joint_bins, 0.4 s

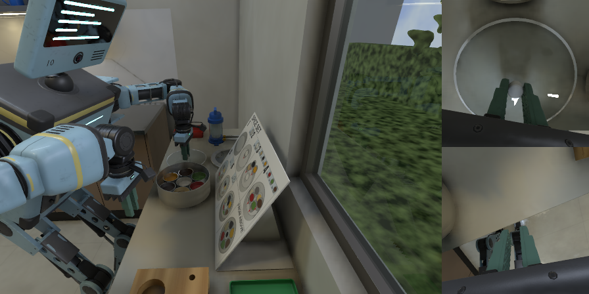R joints 136 45 -102 129 -82 82 -98, 391 -169 100, 0 0 -100, 0 -100 0, 15. L joints 116 59 -93 128 84 -86 68, 406 248 34, 0 0 -100, -2 -100 0, 21. Torso joints 364. Base. Camera 718 -586 522, -16 88 -46, 99 17 -2

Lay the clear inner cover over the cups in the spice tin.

127 128 128 127 127 128 127 35 155 102 142 117 162 108 143 35 129 128 128 128
